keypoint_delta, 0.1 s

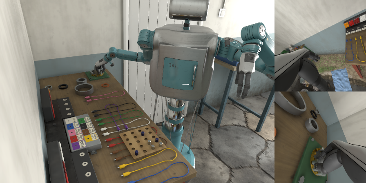R -287 680 1546, -4 94 34, -100 -3 -4, 3, tips 16 33 124, 16 59 125, 7 45 63. L 414 363 705, 0 100 0, 30 0 95, 96, tips 15 12 123, 21 -106 124, 4 -106 125. Base. Camera 1578, 1 49 87, 100 -3 0

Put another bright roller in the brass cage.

R500502499496500501505500501t502509497i501491497m500500500 L500500500 B500500500
